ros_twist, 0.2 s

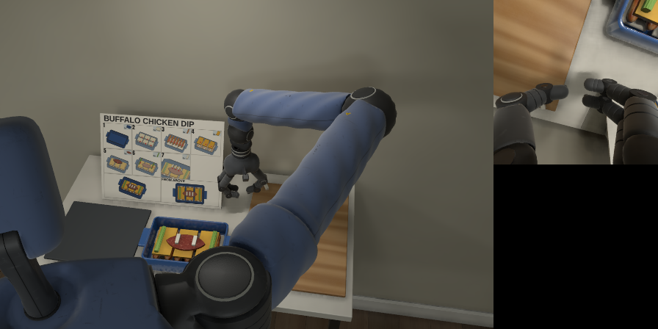R 776 -456 85, -1 0 -100, 17 98 0, 23, tips 0 -23 159, 15 22 160, -15 22 160. Camera -334 -163 1332, 69 -19 -70, -28 -96 -2

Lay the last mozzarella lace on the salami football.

twist: {linear: {x: 0.136, y: -0.204, z: -0.009}, angular: {x: 0.01, y: 0.00, z: 0.28}}
gripper: {position: 0.023}
thumb: {thumb_x: 0.000, thumb_y: 0.000, thumb_z: 0.000}
index: {index_x: 0.000, index_y: 0.000, index_z: 0.000}
middle: {middle_x: 0.000, middle_y: 0.000, middle_z: 0.000}
